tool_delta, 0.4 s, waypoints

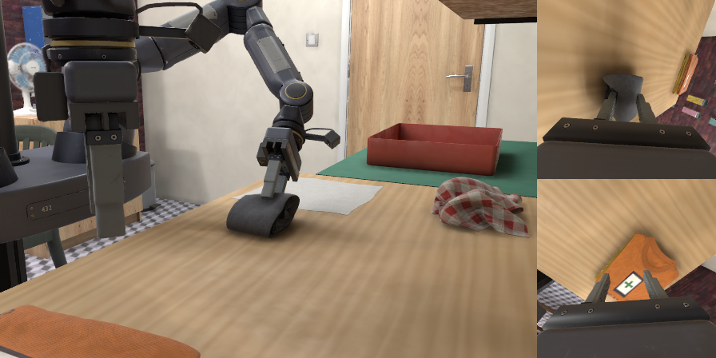R -136 118 400, 0 100 0, 40 0 -92, 60. L 5 233 851, -23 71 -67, -23 -70 -67, 36. Base. Camera 281, 0 22 97, 100 0 0

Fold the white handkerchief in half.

R500500500500500500500 L499530468537499503513 B500500500
